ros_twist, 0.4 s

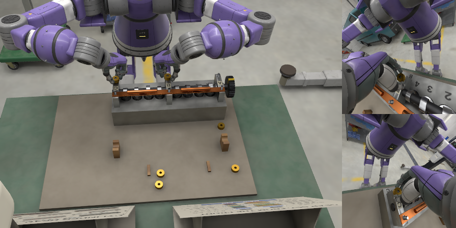R 352 -104 155, 1 0 -100, -74 67 0, 18, tips 14 31 124, 24 64 125, 7 64 125, -10 40 63. L 355 83 156, 1 0 -100, 68 73 1, 27, tips 16 -27 124, 24 -70 125, 6 -68 125, -10 -40 61. Base. Camera 1259 4 1001, -65 7 -76, 9 100 1

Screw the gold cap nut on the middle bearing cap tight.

right_twist: {linear: {x: -0.001, y: 0.001, z: 0.000}, angular: {x: 0.00, y: 0.00, z: -0.11}}
right_gripper: {position: 0.003}
right_thumb: {thumb_x: 0.001, thumb_y: 0.003, thumb_z: -0.002}
right_index: {index_x: 0.000, index_y: 0.000, index_z: 0.000}
right_middle: {middle_x: 0.000, middle_y: 0.000, middle_z: 0.000}
right_ring: {ring_x: 0.000, ring_y: 0.000, ring_z: -0.007}
left_twist: {linear: {x: 0.000, y: 0.000, z: 0.000}, angular: {x: 0.00, y: 0.02, z: 0.13}}
left_gripper: {position: 0.028}
left_thumb: {thumb_x: 0.000, thumb_y: 0.004, thumb_z: 0.000}
left_index: {index_x: 0.000, index_y: 0.000, index_z: 0.000}
left_middle: {middle_x: 0.000, middle_y: 0.000, middle_z: 0.000}
left_ring: {ring_x: 0.000, ring_y: 0.000, ring_z: 0.008}
cmd_vel: {linear: {x: 0.000, y: 0.000}, angular: {z: 0.000}}
